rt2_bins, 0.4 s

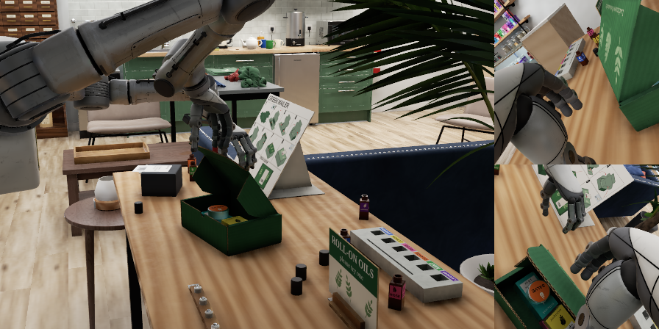R 562 21 246, -8 -3 -100, 94 34 -9, 80, tips 10 -4 134, 26 92 136, 7 93 136, -12 92 131. L 741 175 123, 1 -26 -97, -12 96 -26, 64, tips 12 -11 134, 25 -91 135, 7 -91 135, -11 -92 132. Base. Camera -139 -1224 571, 53 81 -26, 83 -55 -1

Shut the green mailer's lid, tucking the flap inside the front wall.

0 128 128 128 128 128 128 22 126 114 122 130 123 129 128 123 130 128 121 128 128 128 128 128 128 128 99 128 128 128 128 128 128 128 128 128 128 128 128 128 128 128
